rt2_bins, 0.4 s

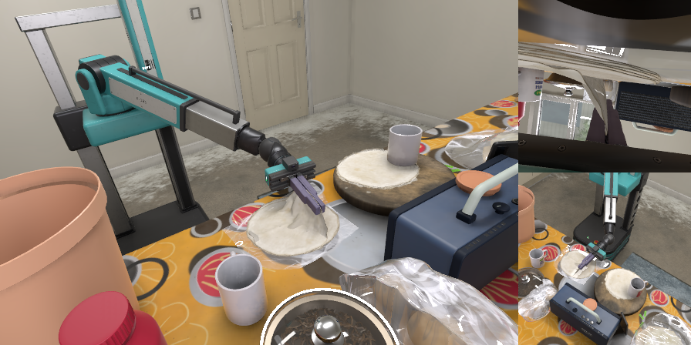R 861 324 807, 98 -11 -16, 11 99 0, 2. Camera 1330 -21 1246, -79 35 -50, 47 87 -12

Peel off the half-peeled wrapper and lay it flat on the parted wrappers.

0 129 132 119 129 139 133 253
